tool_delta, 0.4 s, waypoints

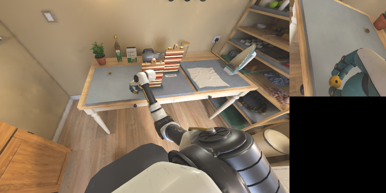R -65 579 517, 0 100 0, -86 0 51, 19, tips 15 30 124, 23 64 125, 6 65 125, -10 42 56, -22 42 51. Base. Head -29 49. Camera 666, 1 78 63, 100 -2 0

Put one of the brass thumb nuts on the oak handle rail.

R479511387500500495485t501512496i499495499m500494498r500499501l500500500 B500500500
